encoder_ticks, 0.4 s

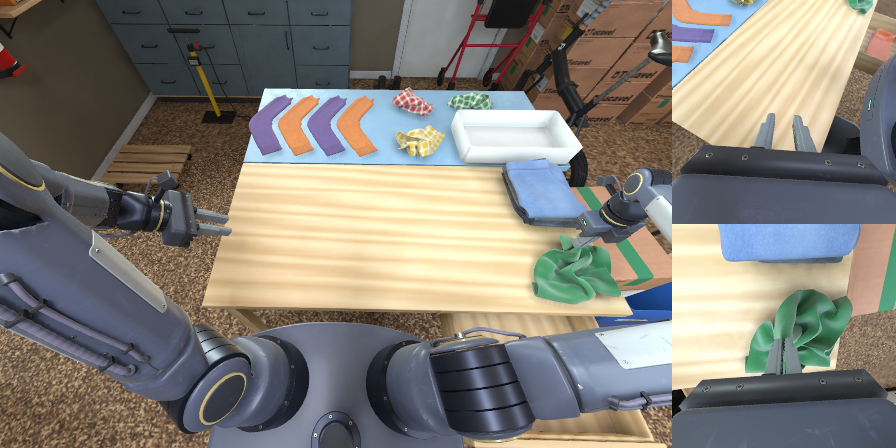R joints -101 -47 -119 72 -65 73 -19, 399 -629 912, 1 -11 -99, 4 -99 11, 3. L joints -28 16 -74 119 48 68 -137, 362 271 1009, 30 -64 -71, -91 -42 0, 25. Torso joints 528. Base. Camera 42 1 1528, 54 2 -84, 3 -100 0
894,1513,690,2865,1305,2881,1832,3,1724,2232,1211,3405,2589,2823,492,25,528,0,0,2048

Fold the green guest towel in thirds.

962,1604,761,2913,1412,2932,1896,0,1725,2232,1211,3405,2590,2823,492,25,528,0,0,2048
